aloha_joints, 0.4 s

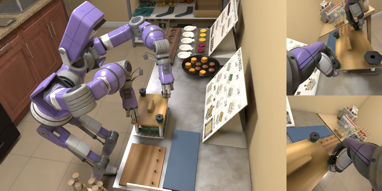R joints 157 35 -109 126 -85 108 -32, 427 -163 132, 0 0 -100, 41 -91 0, 43, tips 15 18 124, 23 76 125, 7 76 125, -10 40 65. L joints 141 36 -99 96 110 -54 -9, 537 17 132, -1 1 -100, -40 92 1, 43, tips 15 -18 124, 23 -76 125, 6 -76 125, -10 -40 66. Torso joints 334. Base. Camera 728 -914 936, -24 72 -65, 97 23 -10
[2.460, 0.622, -1.723, 1.680, 1.921, -0.948, -0.149, 0.45, 0.015, -0.018, 0.124, 0.023, -0.076, 0.125, 0.006, -0.076, 0.125, -0.010, -0.040, 0.066, 2.746, 0.619, -1.900, 2.203, -1.482, 1.888, -0.553, 0.45, 0.015, 0.018, 0.124, 0.023, 0.076, 0.125, 0.007, 0.076, 0.125, -0.010, 0.040, 0.065, 0.334, 0.000, 0.000, 0.000]

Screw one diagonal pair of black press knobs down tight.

[2.629, 0.562, -1.873, 1.908, 1.397, -1.026, 1.041, 0.44, 0.014, -0.017, 0.124, 0.023, -0.076, 0.125, 0.006, -0.076, 0.125, -0.010, -0.040, 0.066, 2.726, 0.893, -1.823, 2.430, -1.791, 1.650, -1.252, 0.45, 0.014, 0.018, 0.124, 0.023, 0.076, 0.125, 0.007, 0.076, 0.125, -0.010, 0.040, 0.065, 0.335, 0.000, 0.000, 0.000]
